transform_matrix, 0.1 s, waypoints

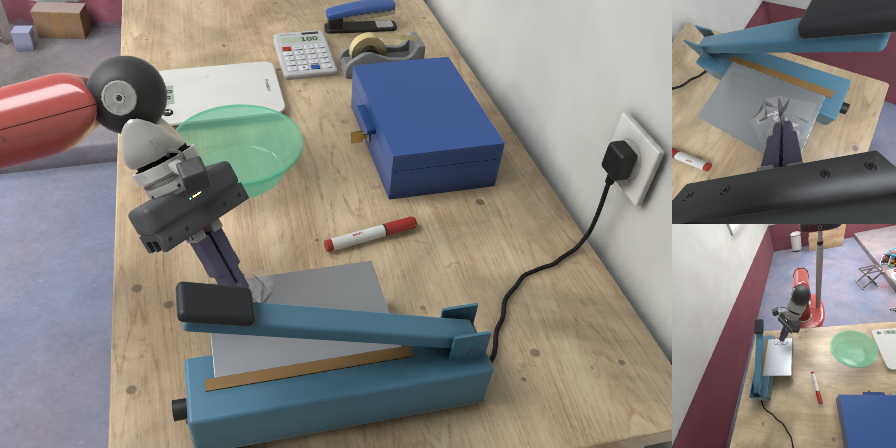R 643 -96 892, 35 -49 -80, -80 -60 1, 2. Camera 639 -589 1443, 17 70 -69, 98 -21 2
matrix: 0.481 -0.803 0.352 0.643 -0.639 -0.596 -0.486 -0.096 0.601 0.009 -0.800 0.892; gripper: 0.002

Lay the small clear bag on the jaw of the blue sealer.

matrix: 0.342 -0.899 0.273 0.673 -0.698 -0.438 -0.567 -0.159 0.629 0.003 -0.777 0.875; gripper: 0.000
